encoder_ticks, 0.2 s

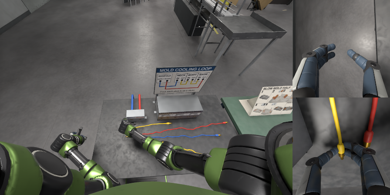R joints -51 15 59 -33 -48 -116, 429 156 18, -4 8 -100, -100 -9 3, 11, tips 0 -14 144, 12 14 146, -12 13 146. L joints 52 -14 110 19 -93 17, 359 501 141, 47 47 -75, -11 -81 -57, 30, tips 0 24 145, 12 -23 147, -12 -23 147. Torso joints 822. Base. Camera 104 -2 977, 57 -3 -82, -6 -100 0
1469,2219,2721,1677,1506,729,11,0,-14,144,12,14,146,-12,13,146,2643,1893,3294,2269,994,2240,30,0,24,145,12,-23,147,-12,-23,147,822,0,0,2048

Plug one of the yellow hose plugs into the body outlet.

1467,2212,2742,1683,1493,722,0,0,14,127,12,-11,134,-12,-11,134,2643,1893,3294,2269,994,2240,30,0,24,145,12,-23,147,-12,-23,147,822,0,0,2048
